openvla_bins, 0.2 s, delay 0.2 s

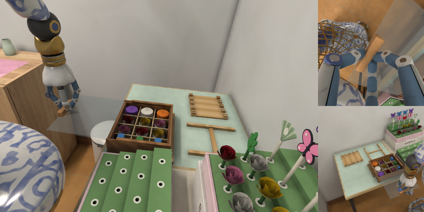R -305 0 625, -4 83 56, 99 9 -7, 11, tips 0 -19 147, 8 8 144, -8 8 144. Base. Camera 1247, 8 -83 -55

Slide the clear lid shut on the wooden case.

133 129 127 128 128 128 0 128 128 128 128 128 128 128 128 128 128 128 128
